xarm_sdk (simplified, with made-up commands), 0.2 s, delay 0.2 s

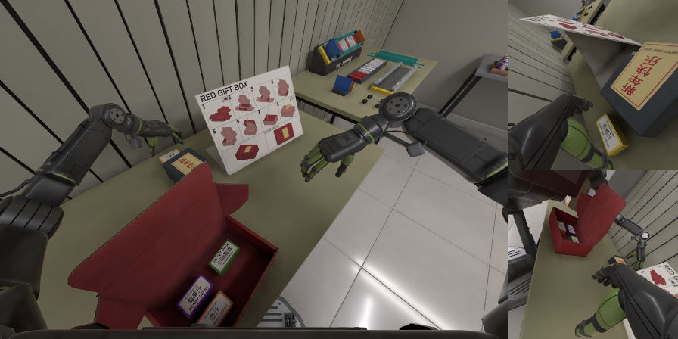R 434 -198 927, -3 14 -99, -22 97 14, 89, tips 15 -5 124, 21 98 125, 4 99 125, -13 99 122, -27 96 107. L 625 336 858, 16 14 -98, -66 75 0, 96, tips 15 12 123, 21 -106 124, 4 -106 125, -13 -106 121, -28 -102 104. Base. Head 0 49. Camera 101 0 1332, 66 0 -75, 0 -100 0
right.set_servo_cartesian([433.6, -197.7, 927.0, 171.8, 0.4, -167.3])
right.set_gripper_position(784)
right.move_thumb(14.7, -4.9, 124.5)
right.move_index(20.9, 98.4, 125.4)
right.move_middle(4.0, 98.8, 124.9)
right.move_ring(-12.6, 98.7, 121.7)
right.move_little(-27.3, 96.0, 106.5)
left.set_servo_cartesian([624.9, 335.8, 857.9, -179.9, 12.4, -138.5])
left.set_gripper_position(850)
left.move_thumb(14.6, 12.0, 123.0)
left.move_index(21.2, -106.1, 124.1)
left.move_middle(4.4, -106.0, 125.3)
left.move_ring(-12.8, -106.3, 121.4)
left.move_little(-27.5, -101.8, 103.6)
base.move(0.0, 0.0, 0.0)
head.move(0.1, 48.8)

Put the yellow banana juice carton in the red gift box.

right.set_servo_cartesian([433.8, -197.6, 926.9, 171.8, 0.4, -167.3])
right.set_gripper_position(783)
right.move_thumb(14.8, -5.3, 124.4)
right.move_index(20.9, 98.8, 125.4)
right.move_middle(4.0, 98.7, 124.9)
right.move_ring(-12.6, 98.9, 121.7)
right.move_little(-27.8, 97.8, 106.0)
left.set_servo_cartesian([623.8, 337.6, 841.3, -179.9, 12.4, -138.5])
left.move_thumb(14.7, 12.1, 123.4)
left.move_index(21.1, -106.1, 124.3)
left.move_middle(4.5, -106.2, 125.2)
left.move_ring(-12.7, -106.5, 121.4)
left.move_little(-28.3, -104.8, 101.7)
base.move(0.0, -0.2, 0.0)
head.move(0.2, 48.8)
